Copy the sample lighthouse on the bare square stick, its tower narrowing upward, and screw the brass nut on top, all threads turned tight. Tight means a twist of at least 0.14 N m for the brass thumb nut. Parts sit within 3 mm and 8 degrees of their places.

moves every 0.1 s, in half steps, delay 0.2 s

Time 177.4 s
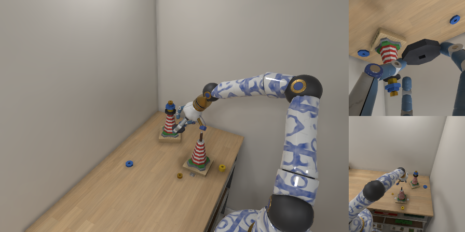C534 R515653471455583532411457488055t500490647i556532647m471517647e601574396

R575476475500494500500
R552488480
R526496489
R507498496498498501500
hold
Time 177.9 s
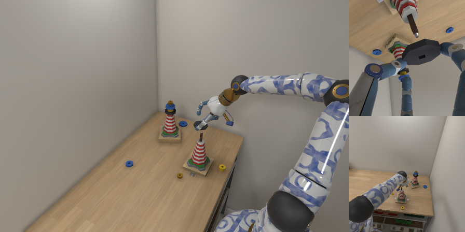C534 R535645464454584530411457483055t500490647i556532647m471517647e615572385

R501500502
hold
hold
R496514497501498497500
R495528494503496496500
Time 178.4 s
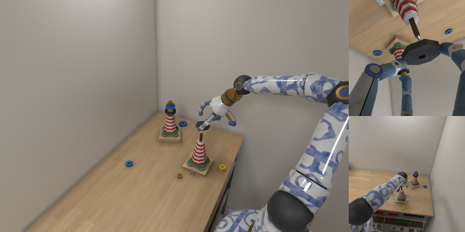C534 R535645464453584529412457483055t500490647i556532647m471517647e616573386

R495528496
R499520498
R500518500
R499518498
R499520498
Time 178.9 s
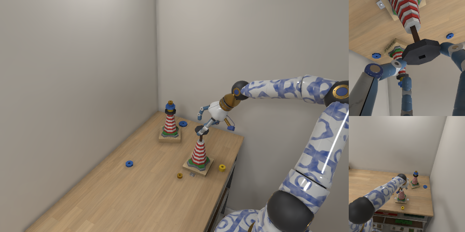C534 R534652463454584529411458481055t500490647i556532647m471517647e615574387

R500524500
R500532500502500499500
R502540499
R500542500
R500536500
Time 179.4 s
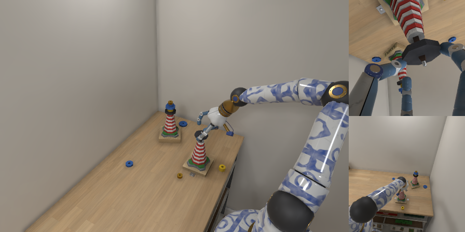C534 R534660463454584530411458481055t500490647i556532647m471517647e614575390

R500520500
hold
hold
R500500500t500502499i504502500
Rt500504499
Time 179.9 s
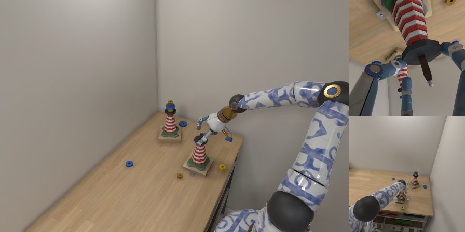C534 R534665463454584530411458481055t500490647i556532646m471517647e613576392

Rt500505498i504502500
Rt500505498i504502500
hold
Ri503502500
Rt500502499
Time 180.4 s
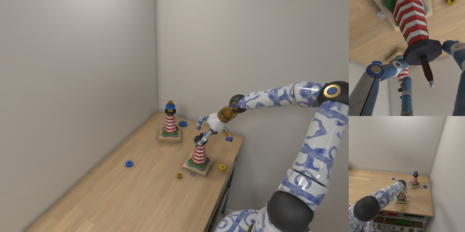C534 R534665463455584530411459481058t500493646i562535647m471517647e613576392

Rt500501499
Rt500499500
Rt500499500
Rt500498501
Rt500499501
R502498499t500500501
R512486498t500502500
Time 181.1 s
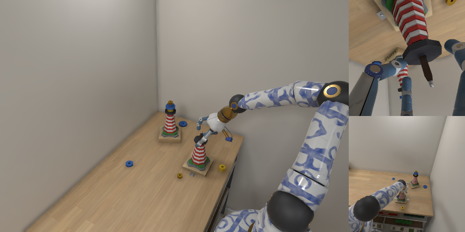C534 R534665463454584530411459481061t500490647i563536647m471517647e613576392

R525476496t500503499
R537484490t500503498
R545504483t500501499i501501500
R562528477497500499500
R577550471495500496500t500499500e550522479
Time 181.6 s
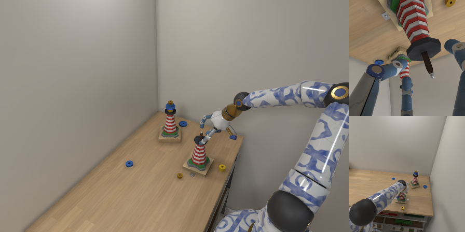C534 R540662461455584530411459481059t500493646i563536647m471517647e619576386

R575572475487498484500e523518501
R563590483481498472500e484512531
R544598489479498468500e461510552
R531594491480500470500e455514561
R526574489487500480500e469514545
